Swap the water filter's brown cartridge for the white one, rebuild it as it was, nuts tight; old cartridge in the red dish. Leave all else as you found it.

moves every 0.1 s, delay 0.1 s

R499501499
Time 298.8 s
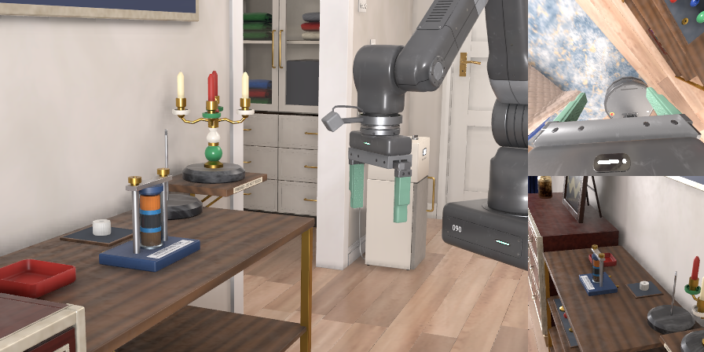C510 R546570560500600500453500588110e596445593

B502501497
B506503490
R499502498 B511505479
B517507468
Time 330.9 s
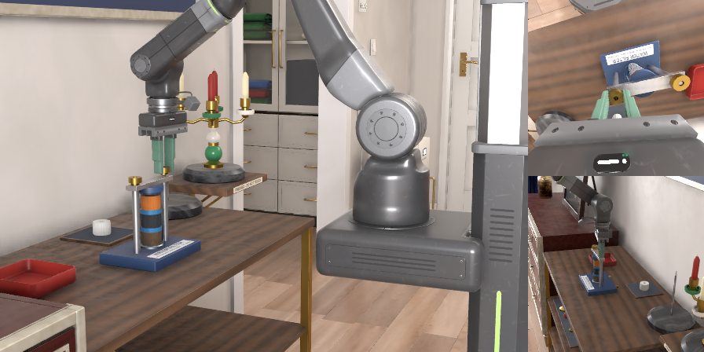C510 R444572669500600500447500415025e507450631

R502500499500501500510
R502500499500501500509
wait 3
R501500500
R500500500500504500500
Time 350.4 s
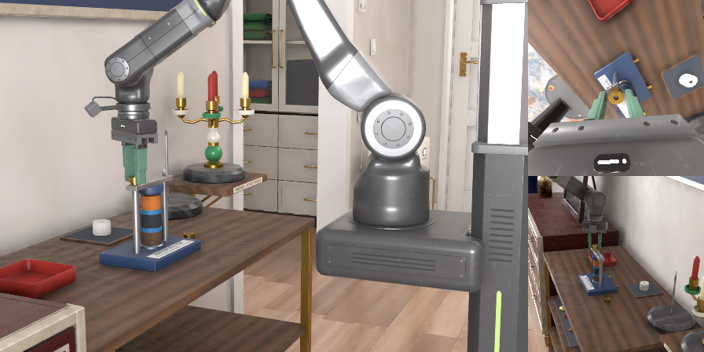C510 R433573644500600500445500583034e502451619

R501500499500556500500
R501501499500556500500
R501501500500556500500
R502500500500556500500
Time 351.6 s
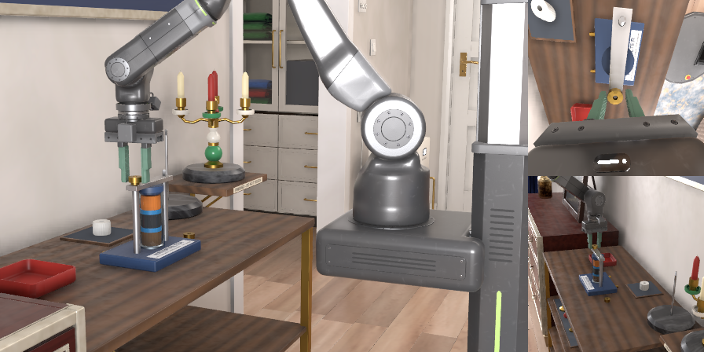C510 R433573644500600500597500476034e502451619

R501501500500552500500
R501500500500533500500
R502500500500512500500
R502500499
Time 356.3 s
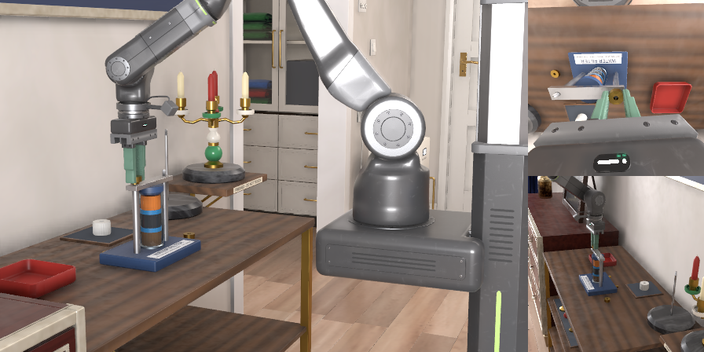C510 R433573644500600500466500406025e503451619

hold
hold
R500501499500504500500
R501501499500523500500
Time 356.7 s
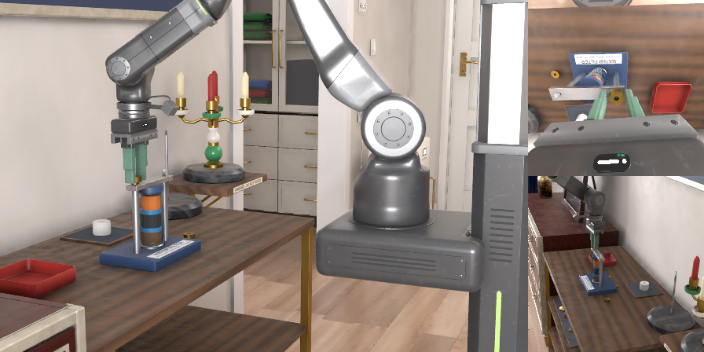C510 R433573644500600500466500406034e503451619

R501500499500544500500
R501500500500554500500
R501500500500556500500
R502500500500556500500
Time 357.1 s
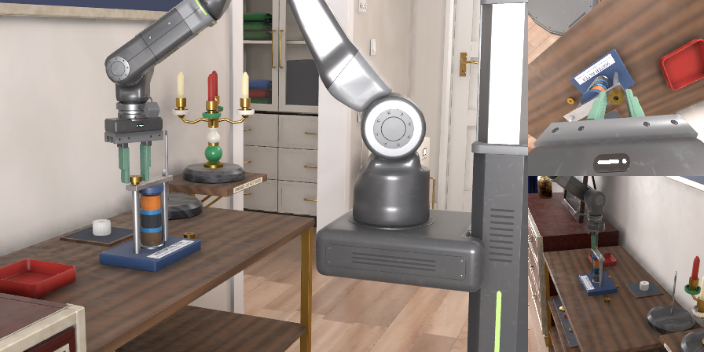C510 R433573644500600500416500445034e502451619

R502500499501556500500
R501500499500556500500
R501501500500556500500
R501501500500556500500
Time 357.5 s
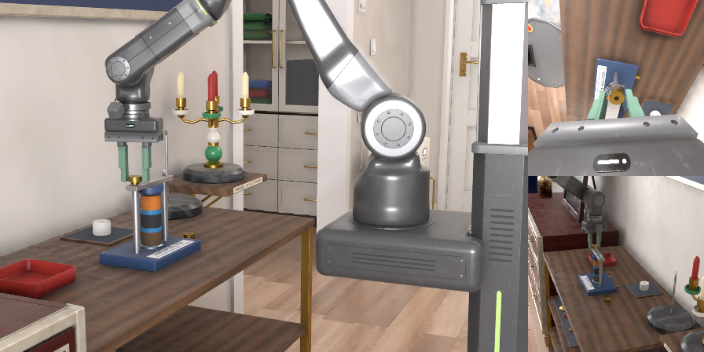C510 R433573644500600500401500515034e503451619

R501500500500556500500
R502500499500556500500
R502500500500556500500
R501500500500556500500
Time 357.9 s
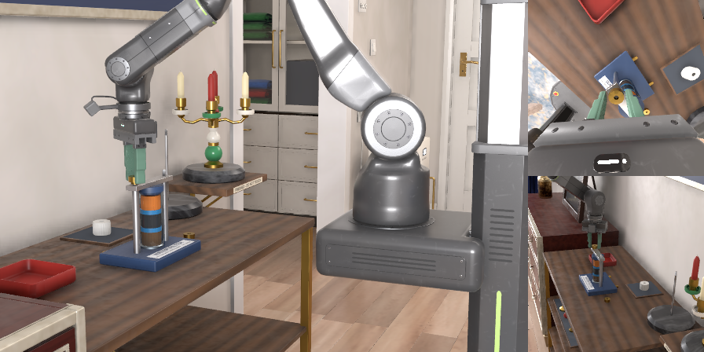C510 R433573644500600500454500589034e502451619

R501500500500556500500
R501501499500556500500
R502500499500557500500
R501500500500557500500
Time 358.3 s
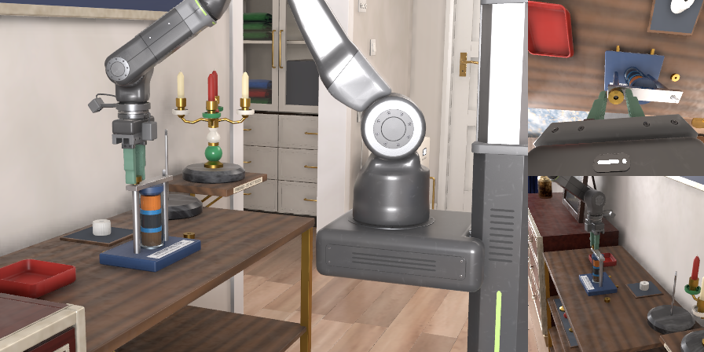C510 R433573644500600500535500594034e502451619

R501500500500556500500
R501501500500556500500
R502500499500556500500
R502500499500556500500
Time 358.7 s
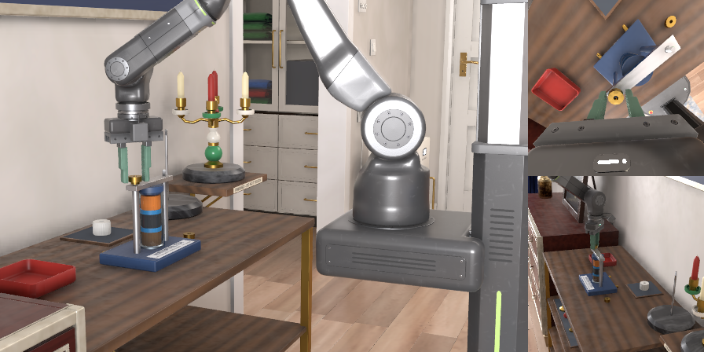C510 R433573644500600500593500537034e502451619

R501500500500556501500
R501501500500556501500
R501500500500556500500
R501500499500556500500
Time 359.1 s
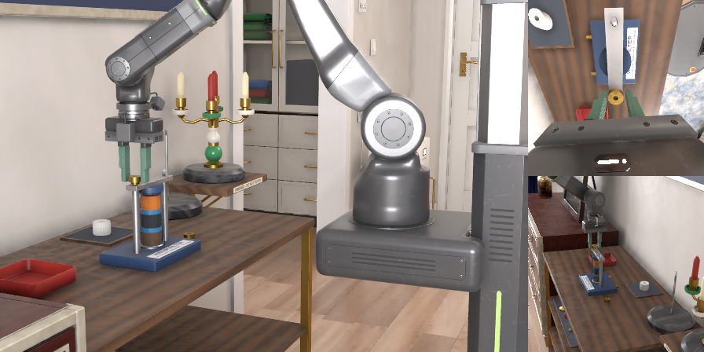C510 R433573644500600500590500456034e503451619

R501500499500552500500
R502500500500533500500
R502500500500512500500
hold
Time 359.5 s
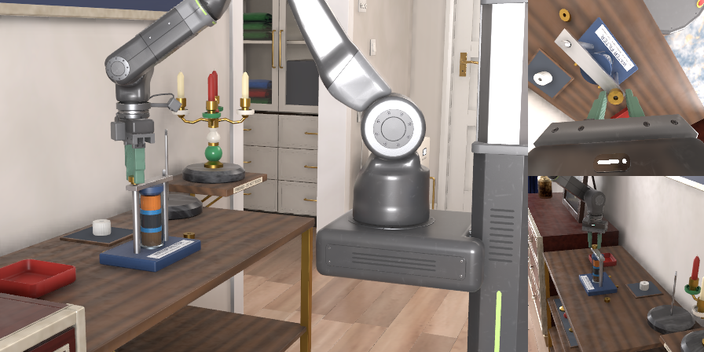C510 R433573644500600500549500413034e502451619

hold
R501500500500500500466
hold
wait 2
R501501499500496500500
